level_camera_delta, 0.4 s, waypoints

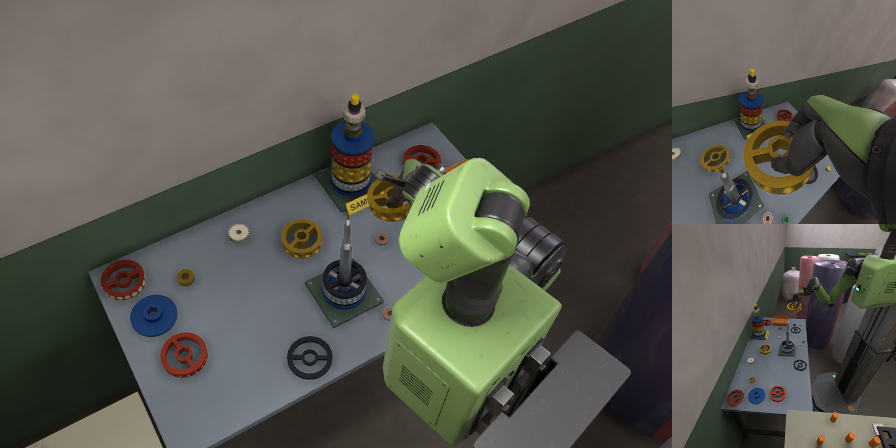R 145 1178 924, -32 94 13, 38 0 93, 19, tips 15 24 124, 14 70 125, 6 46 62, -10 43 56. Base. Camera 1590, 1 81 58, 100 -2 0

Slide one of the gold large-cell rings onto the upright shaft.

R413517494503475521485t503521495i503479494m500500500r500500500
